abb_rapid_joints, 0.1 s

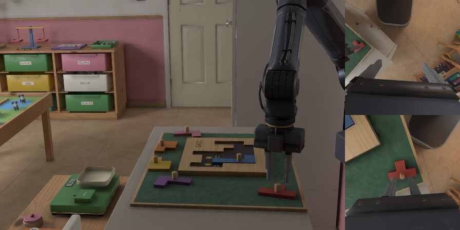R joints -5 38 6 105 -34 46 5, 452 -144 62, 0 0 -100, -50 86 0, 30. L joints -22 17 0 95 -19 77 27, 423 139 270, 0 0 -100, 0 100 0, 110. Torso joints 497. Base. Camera 1274 641 557, -53 -80 -29, -83 56 -3
T_ROB_R: MoveAbsJ [-5.2,38.4,6.0,104.9,-33.7,45.7,5.5], vmax, fine, tool0;
T_ROB_R: g_MoveTo 30.4;
T_ROB_L: MoveAbsJ [-21.9,16.9,-0.3,94.6,-19.0,76.9,27.3], vmax, fine, tool0;
T_ROB_L: g_MoveTo 110.0;
Set_torso [497.4];
Set_base [0.0,0.0,0.0];

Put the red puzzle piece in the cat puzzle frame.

T_ROB_R: MoveAbsJ [-5.1,39.7,5.4,105.1,-34.4,44.1,6.0], vmax, fine, tool0;
Set_base [0.1,0.0,0.0];
